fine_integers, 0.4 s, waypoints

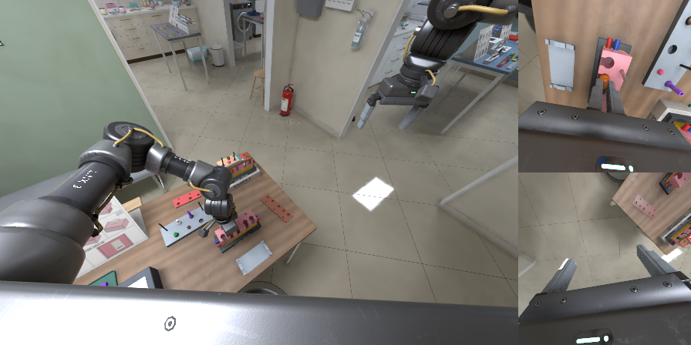R 560 -337 1315, 0 0 -100, 0 100 0, 110. L 376 137 934, 0 0 -100, 80 61 0, 9. Base. Camera 126 3 1621, 62 3 -78, 4 -100 0
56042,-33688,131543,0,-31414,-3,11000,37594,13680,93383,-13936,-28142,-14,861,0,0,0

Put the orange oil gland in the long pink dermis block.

56039,-33738,131540,0,-31415,-2,11000,37556,13654,90907,-13775,-28267,-82,0,-3,2,-3
